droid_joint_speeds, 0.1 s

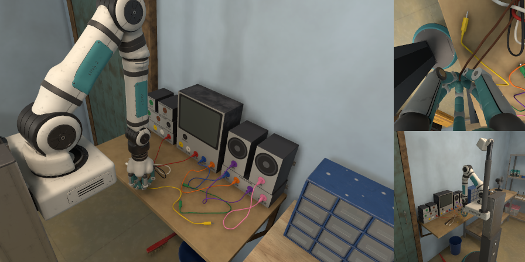R joints -3 37 145 2 -2 73, 327 15 83, 0 0 -100, 32 -95 0, 3, tips 0 -10 144, 10 -4 143, 6 8 143, -5 7 143, -9 -3 143. Torso joints 894. Base. Camera -96 -623 853, 63 55 -55, 69 -72 7

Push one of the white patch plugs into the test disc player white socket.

[0.06, -0.05, 0.04, -0.01, 0.01, -0.05, 1.00, 0.000, 0.000, 0.000, 0.000, 0.000, 0.000, 0.000, 0.000, 0.000, 0.000, 0.000, 0.000, 0.000, 0.000, 0.000, 0.000, 0.000, 0.000, 0.00]
